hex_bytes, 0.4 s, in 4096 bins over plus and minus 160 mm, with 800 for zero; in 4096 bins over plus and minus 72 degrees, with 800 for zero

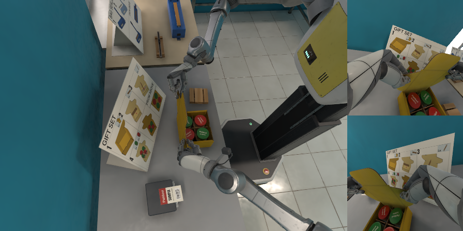R 58 751 489, 10 58 -81, -99 0 -12, 0, tips 17 43 134, 18 56 135, 7 48 70, -11 45 61. L 83 750 271, -9 57 82, 99 0 11, 0, tips 17 -42 134, 20 -56 135, 7 -47 69, -11 -45 61. Base. Camera 1734, 4 89 46, 100 -5 0

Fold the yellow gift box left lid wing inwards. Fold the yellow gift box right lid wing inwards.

7FE79781070483F8BBFF980080080080080080080080E7FB80080A7F480486581190B83F746FFF8107FE8068008008008007F37F4800800800800800800
